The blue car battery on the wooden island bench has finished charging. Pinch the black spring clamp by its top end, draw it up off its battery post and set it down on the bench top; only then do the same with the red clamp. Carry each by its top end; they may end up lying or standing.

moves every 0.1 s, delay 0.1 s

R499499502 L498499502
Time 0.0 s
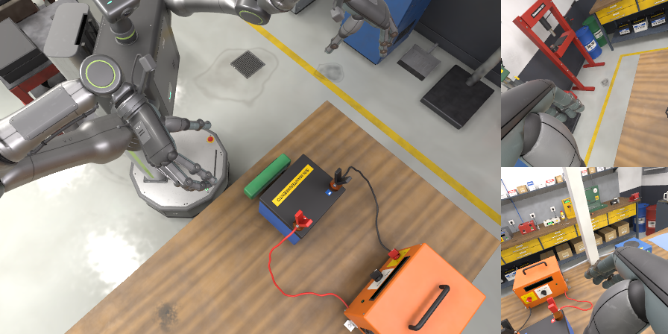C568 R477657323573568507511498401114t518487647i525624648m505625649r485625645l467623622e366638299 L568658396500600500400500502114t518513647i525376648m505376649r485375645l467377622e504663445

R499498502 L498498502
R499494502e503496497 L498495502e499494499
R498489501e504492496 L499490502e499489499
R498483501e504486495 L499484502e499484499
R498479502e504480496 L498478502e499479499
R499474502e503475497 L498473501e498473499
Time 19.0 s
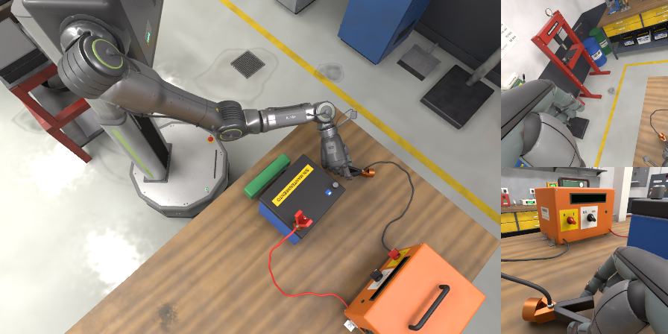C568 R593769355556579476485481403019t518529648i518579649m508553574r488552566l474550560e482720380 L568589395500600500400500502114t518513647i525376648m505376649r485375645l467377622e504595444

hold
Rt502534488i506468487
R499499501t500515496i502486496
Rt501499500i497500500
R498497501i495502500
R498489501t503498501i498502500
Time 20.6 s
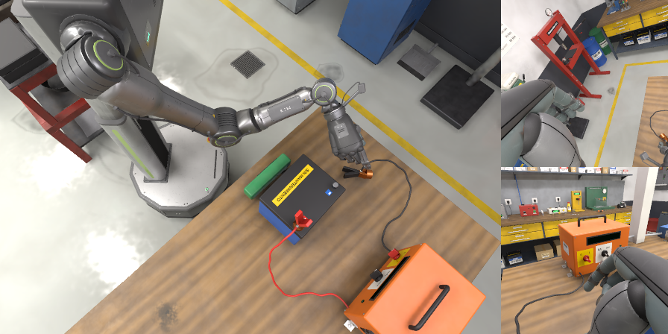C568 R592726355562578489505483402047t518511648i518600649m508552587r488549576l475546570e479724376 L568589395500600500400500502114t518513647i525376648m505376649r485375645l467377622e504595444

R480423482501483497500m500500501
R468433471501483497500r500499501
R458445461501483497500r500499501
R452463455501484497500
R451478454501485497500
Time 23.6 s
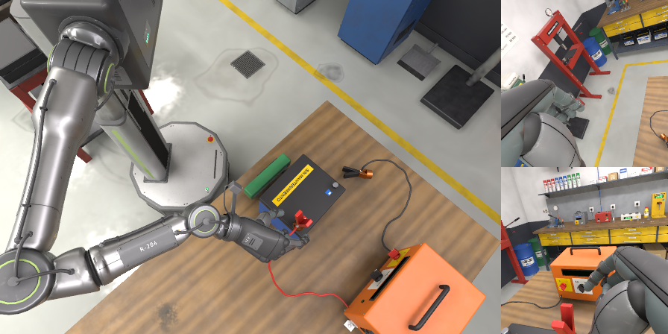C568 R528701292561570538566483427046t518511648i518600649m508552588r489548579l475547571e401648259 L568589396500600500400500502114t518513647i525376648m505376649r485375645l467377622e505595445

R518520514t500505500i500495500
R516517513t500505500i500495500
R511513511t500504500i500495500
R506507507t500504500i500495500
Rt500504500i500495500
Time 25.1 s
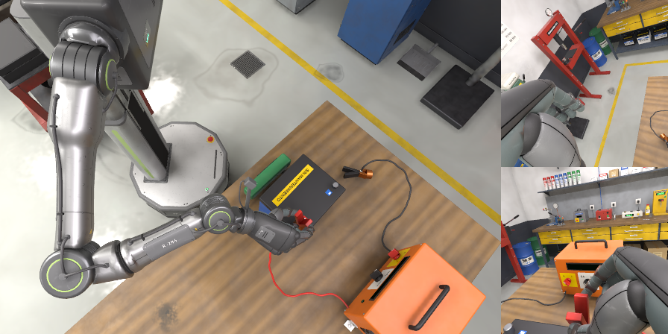C568 R536709297561570538566483427021t518528648i518582649m508552587r489548577l474547570e404680266 L568589395500600500400500502114t518513647i525376648m505376649r485375645l467377622e505595445

R498483501t504541485i506462485m500500496r500500497l501501497
R499477501t504540485m500500496r500500497l501501497
R499473501m500500496r500500497
R499472501m500500496r499500497l500500497
R498478502t505539485i505461484m500500496r499501497
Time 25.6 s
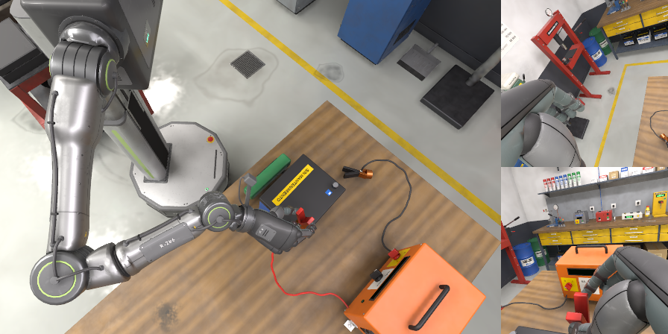C568 R536702297561570538566483427019t517530648i519581649m508552580r489548572l475548565e406672263 L568589395500600500400500502114t518513647i525376648m505376649r485375645l467377622e505595445

Rm500500497r500501497l500500497
Rm500501497r500501497l500501497
hold
hold
R486501495491500497500t508539485i502461484m500501499r499502499l500501499
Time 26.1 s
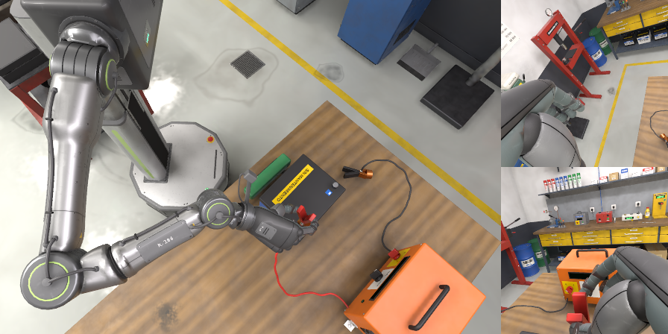C568 R535698297561570538566483427019t516530647i523581649m508553575r488549568l474549561e407664261 L568589395500600500400500502114t518513647i525376648m505376649r485375645l467377622e505595445

R473503490482499495500
R460507485474498493500
R455510483470498494500
R453516483468497496500
R455522483467497499500
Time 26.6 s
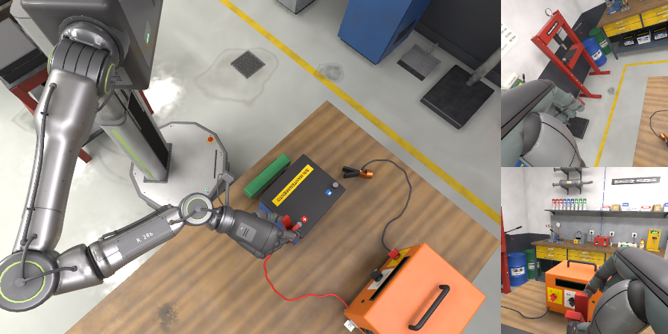C568 R524701291565574518565458437020t520529648i517581649m508554574r488550567l474550560e398656260 L568589395500600500400500502114t518513647i525376648m505376649r485375645l467377622e505595445

R459529484466496502500
R463535486466496505500
R468542488467496508500
R473547491468495510500
R480550495470495512500t502540485i507462485r500501499
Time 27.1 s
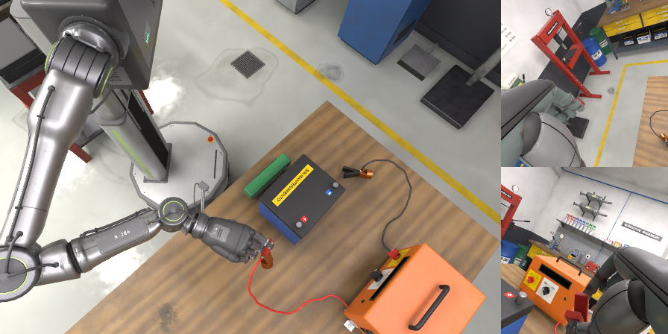C568 R508715283562577485570437467020t521529648i517581649m508554574r488550567l474550560e382664264 L568589395500600500400500502114t518513647i525376648m505376649r485375645l467377622e505595445

R486551498472495514500
R493551501474496516500
R497549503476496517500
R500549504478496518500
R501548504479495520500t501539485
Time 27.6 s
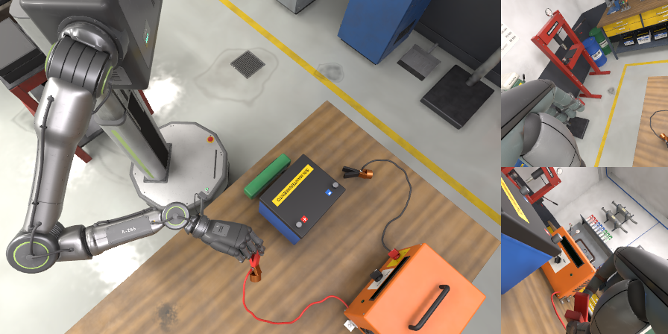C568 R503737280547577457584446495020t521529648i517581649m508554574r488551566l474550560e373694280 L568589395500600500400500502114t518513647i525376648m505376649r485375645l467377622e505595445

R501549504481495522500
R501550503482496525500
R502550504483496526500
R502546504486497525500
R502540504490497521500
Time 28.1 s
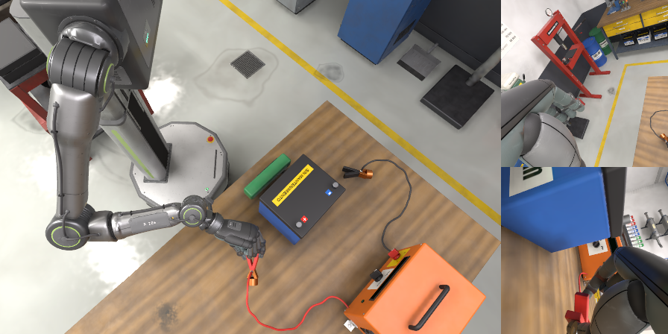C568 R503759280525575438597477511020t520529648i517581649m508554574r488551566l474550560e379716296 L568589395500600500400500502114t518513647i525376648m505376649r485375645l467377622e505595445

R500530503495498513500t501539485
R499521502
R498511501
R498505501
R499501501500500500500
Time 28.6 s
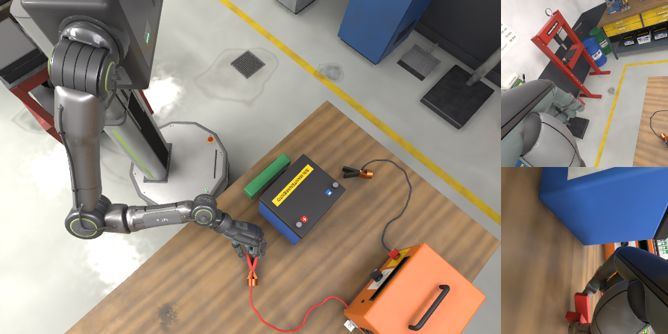C568 R503770281515573434599493514020t518530648i517581649m508554574r488551566l474550560e385724304 L568589395500600500400500502114t518513647i525376648m505376649r485375645l467377622e505595445

hold
hold
hold
R499498501
Rt502528491i505472491
R499499501t500508498i501491498
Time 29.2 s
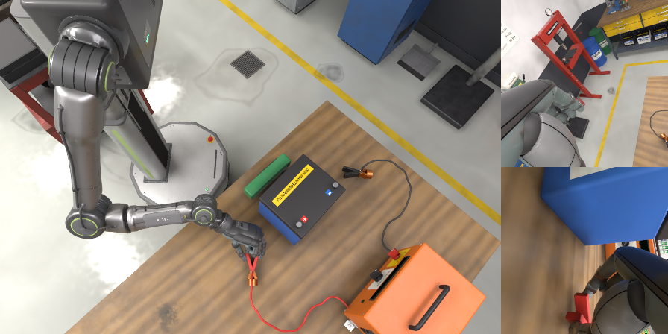C568 R504770281515573434599493514020t517530648i517581649m508554574r488551566l474550560e385725305 L568589395500600500400500502114t518513647i525376648m505376649r485375645l467377622e504595445

Rt500499500i500501500
R499500501
R499497501i500501500
R499489501t500500499
R498477501t500498500i500502500
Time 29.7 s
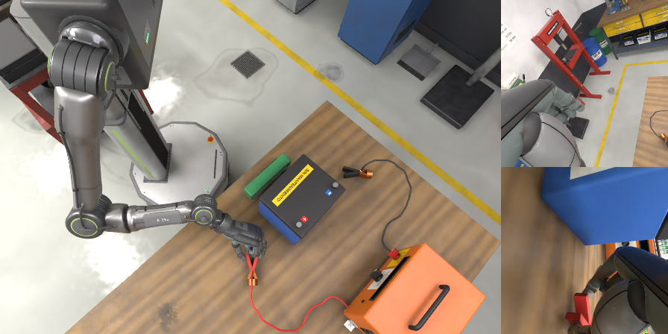C568 R503770281515574434599493514024t517527648i517584649m508554574r488551566l474550560e385725305 L568589395500600500400500502114t518513647i525376648m505376649r485375645l467377622e504595445

R496461502t500493500i500507500m500499505r500499502l500499502
R493449504t501490500i501511500m500499507r500497508l501498506
R488440507t501490500i501511500m500500507r500499506l501498504
R483438509t500490500i500511500m500500507r500499503l501499507
R482443509t500490500i500510500m500499506r500500502l501499505
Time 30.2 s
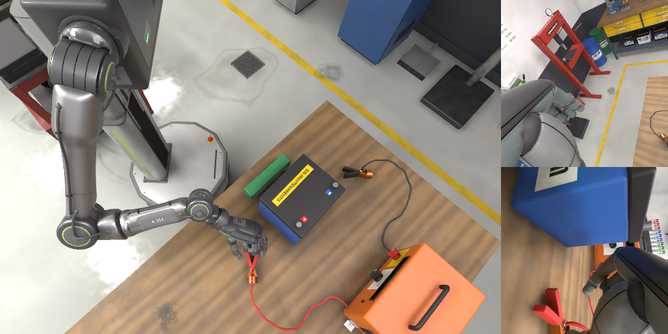C568 R502755281515574434599492514038t518517647i518595649m508553581r488549572l474547565e384717295 L568589395500600500400500502114t518513647i525376648m505376649r485375645l467377622e505595445

R484453508t500492500i500508500m500499505r500500502
R489470506i500503500r500500502l500500502
Rr500500502
Rr500500502
Rr500500502
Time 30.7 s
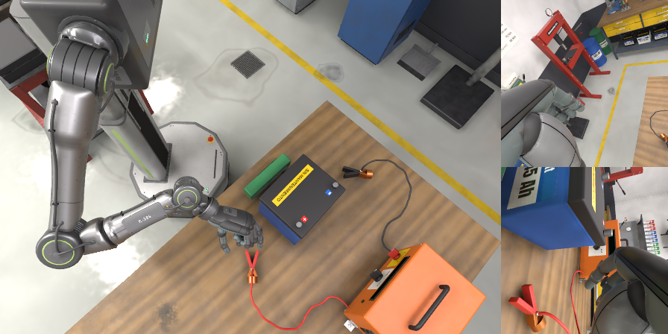C568 R496738284515574434599492514053t518507648i518605649m508552588r488549575l474547570e384703283 L568589395500600500400500502114t518513647i525376648m505376649r485375645l467377622e505595445

Rr500500502
Rr500499502
hold
hold
hold
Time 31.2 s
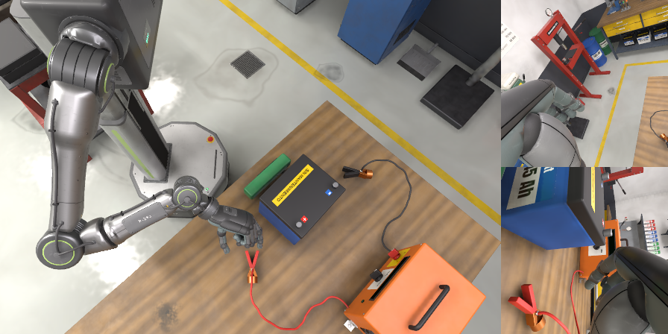C568 R496738284515574434599493514053t518507648i518604649m508552588r488548578l474547571e384703283 L568589395500600500400500502114t518513647i525376648m505376649r485375645l467377622e505595445

hold
hold
hold
hold
hold
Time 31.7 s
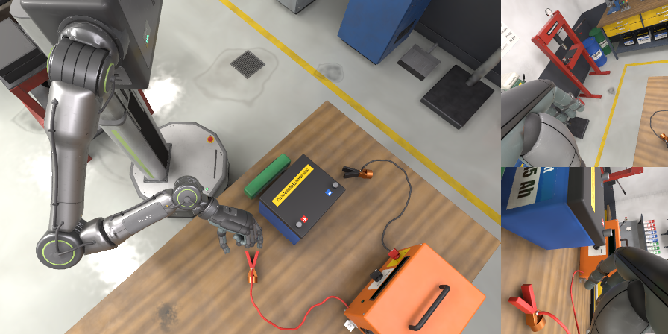C568 R496738284515574434599493514053t518507648i518604649m508552588r488548579l474547571e384703283 L568589395500600500400500502114t518513647i525376648m505376649r485375645l467377622e505595445

done
